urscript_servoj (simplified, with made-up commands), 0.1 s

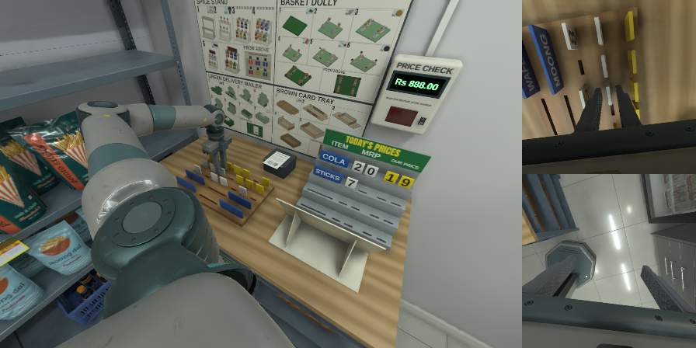R joints -15 130 20 118 -55 73 -145, 457 -390 351, 0 0 -100, 0 -100 0, 128. L joints 95 100 -111 87 -91 74 102, 333 772 52, 0 0 -100, 91 41 0, 27. Torso joints 765. Base. Head 57 41. Camera 99 73 639, 41 64 -65, 84 -54 0
right: servoj([-0.2568, 2.2716, 0.3454, 2.0644, -0.9526, 1.2805, -2.5253])
right: rq_move(0)
left: servoj([1.6569, 1.7539, -1.9337, 1.5262, -1.5798, 1.2921, 1.7717])
left: rq_move(201)
set_torso([0.765])
set_base([0.000, 0.000, 0.0000])
set_head([1.0004, 0.7083])

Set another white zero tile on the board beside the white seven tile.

left: servoj([1.6533, 1.7507, -1.9388, 1.5229, -1.5763, 1.2831, 1.7796])
set_base([0.000, 0.000, -0.0003])
